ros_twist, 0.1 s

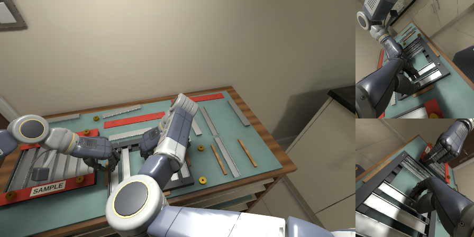R 458 52 895, 1 -2 -100, -19 98 -2, 9, tips 14 35 124, 24 59 125, 7 60 125, -10 41 60, -22 40 54. L 401 201 944, 0 -1 -100, -20 98 -1, 9, tips 15 -35 125, 24 -59 125, 7 -59 125, -10 -40 66, -21 -39 59. Base. Camera 114 -4 1456, 69 -6 -72, -8 -100 0

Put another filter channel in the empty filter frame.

right_twist: {linear: {x: -0.001, y: -0.010, z: 0.058}, angular: {x: 0.00, y: 0.00, z: 0.00}}
right_gripper: {position: 0.009}
right_thumb: {thumb_x: 0.000, thumb_y: 0.000, thumb_z: 0.000}
right_index: {index_x: 0.000, index_y: 0.000, index_z: 0.000}
right_middle: {middle_x: 0.000, middle_y: 0.000, middle_z: 0.000}
right_ring: {ring_x: 0.000, ring_y: 0.000, ring_z: 0.000}
right_little: {little_x: 0.000, little_y: 0.000, little_z: 0.000}
left_twist: {linear: {x: 0.010, y: -0.011, z: -0.007}, angular: {x: 0.00, y: 0.00, z: 0.00}}
left_gripper: {position: 0.010}
left_thumb: {thumb_x: 0.000, thumb_y: 0.000, thumb_z: 0.000}
left_index: {index_x: 0.000, index_y: 0.000, index_z: 0.000}
left_middle: {middle_x: 0.000, middle_y: 0.000, middle_z: 0.000}
left_ring: {ring_x: 0.000, ring_y: 0.000, ring_z: 0.000}
left_little: {little_x: 0.000, little_y: 0.000, little_z: 0.000}
cmd_vel: {linear: {x: 0.000, y: 0.000}, angular: {z: 0.00}}
